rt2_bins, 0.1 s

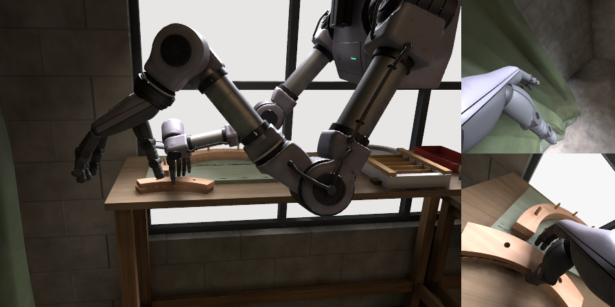R 572 -350 29, 0 0 -100, 4 -100 0, 58, tips 15 10 124, 24 83 126, 5 83 126, -14 84 122, -36 83 110. L 529 328 291, 0 0 -100, -100 0 0, 96, tips 15 12 123, 26 -105 124, 5 -106 125, -16 -106 122, -40 -102 103. Base. Camera 340 886 493, 2 -96 -29, -100 -2 1

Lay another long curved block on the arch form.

0 128 128 127 128 128 128 142 128 129 128 128 129 128 128 130 128 128 130 128 129 127 128 128 128 128 128 128 128 0 128 128 128 128 128 128 128 128 128 128 128 128 128 128 128 128 128 128
